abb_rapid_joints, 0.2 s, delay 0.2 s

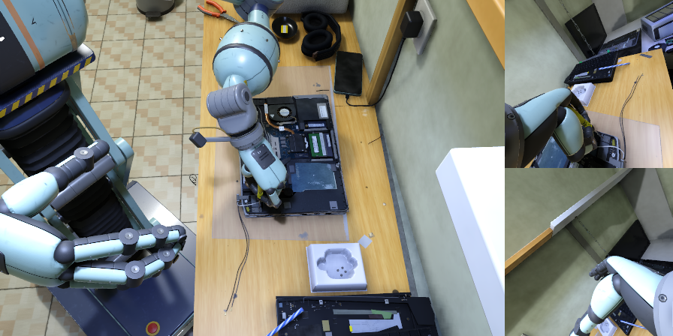R joints 63 36 -30 127 -118 72 -74, 505 -37 492, 7 94 -32, 99 -10 -8, 96, tips 15 -12 123, 21 106 124, 4 106 125, -13 107 122. L joints 32 59 -55 131 26 -75 63, 448 221 75, 0 -1 -100, -100 5 0, 1, tips 18 -35 105, 19 -56 108, 6 -45 62, -10 -43 55. Torso joints 488. Camera 707 -103 814, -36 41 -84, 74 67 1
T_ROB_R: MoveAbsJ [62.8,36.1,-29.7,126.6,-118.2,71.7,-74.0], vmax, fine, tool0;
T_ROB_R: g_MoveTo 96.0;
T_ROB_R: Set_thumb [14.9,-12.0,123.1];
T_ROB_R: Set_index [21.1,105.6,124.2];
T_ROB_R: Set_middle [3.9,106.3,125.3];
T_ROB_R: Set_ring [-12.5,106.7,121.6];
T_ROB_L: MoveAbsJ [32.2,58.7,-55.1,131.3,26.0,-75.3,62.7], vmax, fine, tool0;
T_ROB_L: g_MoveTo 0.6;
T_ROB_L: Set_thumb [17.6,-34.8,105.5];
T_ROB_L: Set_index [18.6,-56.0,107.9];
T_ROB_L: Set_middle [6.4,-44.8,62.4];
T_ROB_L: Set_ring [-10.2,-43.3,55.3];
Set_torso [488.5];

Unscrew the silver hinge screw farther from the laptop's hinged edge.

T_ROB_R: MoveAbsJ [62.9,36.1,-29.7,126.6,-118.2,71.7,-74.0], vmax, fine, tool0;
T_ROB_L: MoveAbsJ [30.2,45.2,-53.1,130.0,13.1,-106.2,88.5], vmax, fine, tool0;
T_ROB_L: g_MoveTo 0.0;
T_ROB_L: Set_thumb [17.7,-39.3,103.4];
T_ROB_L: Set_index [19.7,-50.0,105.2];
T_ROB_L: Set_middle [6.4,-44.3,62.9];
T_ROB_L: Set_ring [-10.2,-43.4,55.3];
